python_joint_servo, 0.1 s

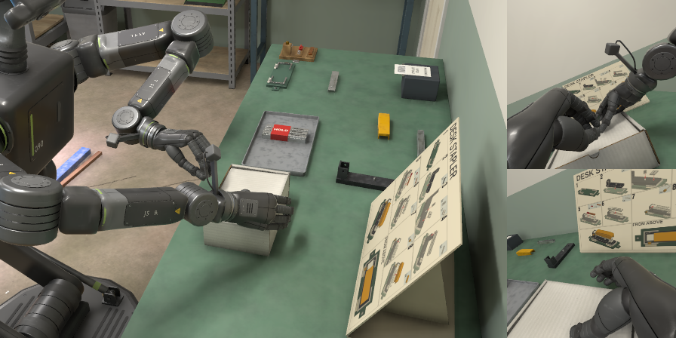R joints 112 38 -118 91 90 -7 76, 629 -35 85, -1 81 -59, 100 2 2, 84, tips 17 -2 125, 21 97 125, 4 96 125, -12 97 121, -28 98 105. L joints 115 20 -118 133 2 -92 130, 486 -21 127, 67 -34 -66, -71 0 -71, 0, tips 15 -43 124, 21 -55 125, 4 -52 125, -12 -53 122, -28 -55 110. Torso joints 172. Base. Camera 819 -1027 845, -18 81 -56, 98 22 1
right.servo_j([1.949, 0.655, -2.055, 1.580, 1.576, -0.120, 1.318])
right.gripper.move(0.084)
right.move_thumb(0.017, -0.002, 0.125)
right.move_index(0.021, 0.097, 0.125)
right.move_middle(0.004, 0.096, 0.125)
right.move_ring(-0.012, 0.097, 0.121)
right.move_little(-0.028, 0.098, 0.105)
left.servo_j([2.004, 0.344, -2.058, 2.317, 0.041, -1.600, 2.271])
left.gripper.move(0.000)
left.move_thumb(0.015, -0.043, 0.124)
left.move_index(0.021, -0.055, 0.125)
left.move_middle(0.004, -0.052, 0.125)
left.move_ring(-0.012, -0.053, 0.122)
left.move_little(-0.028, -0.055, 0.110)
torso.move(0.172)
base.move(0.000, 0.000, 0.000)

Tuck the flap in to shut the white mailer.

right.servo_j([1.896, 0.672, -1.935, 1.536, 1.791, -0.215, 0.967])
right.gripper.move(0.081)
right.move_thumb(0.009, 0.001, 0.125)
right.move_ring(-0.012, 0.098, 0.121)
right.move_little(-0.029, 0.097, 0.105)
left.servo_j([2.070, 0.420, -2.048, 2.356, 0.080, -1.566, 2.238])
left.gripper.move(0.021)
left.move_thumb(0.015, -0.028, 0.124)
left.move_index(0.021, -0.066, 0.125)
left.move_middle(0.004, -0.064, 0.126)
left.move_ring(-0.012, -0.063, 0.121)
left.move_little(-0.028, -0.066, 0.110)
